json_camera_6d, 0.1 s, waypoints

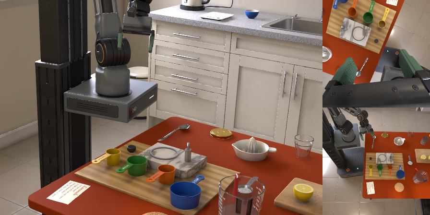R -89 -207 1831, -9 99 -10, -100 -9 -2, 94. Base. Camera 818, 4 -94 -35
{"arm": {"position": [-0.089, -0.207, 1.831], "rotation": [0.025, -0.095, -0.995, -0.995, -0.094, -0.016], "gripper": 0.094}, "base": [0.000, 0.000, 0.000]}

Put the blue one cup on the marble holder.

{"arm": {"position": [-0.087, -0.201, 1.829], "rotation": [0.025, -0.095, -0.995, -0.995, -0.094, -0.016], "gripper": 0.054}, "base": [0.000, 0.000, 0.000]}
